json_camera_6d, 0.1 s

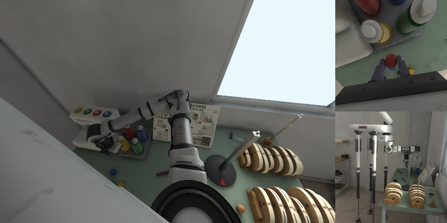R -288 232 632, 2 64 77, 95 22 -21, 32. Base. Head 29 46. Camera 1479, 0 -70 -72
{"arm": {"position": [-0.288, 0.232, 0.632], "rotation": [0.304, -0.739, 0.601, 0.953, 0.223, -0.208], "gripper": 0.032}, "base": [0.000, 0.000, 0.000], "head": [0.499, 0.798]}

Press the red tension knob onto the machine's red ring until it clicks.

{"arm": {"position": [-0.310, 0.188, 0.621], "rotation": [0.304, -0.740, 0.600, 0.952, 0.223, -0.207], "gripper": 0.018}, "base": [0.000, 0.000, 0.000], "head": [0.499, 0.798]}
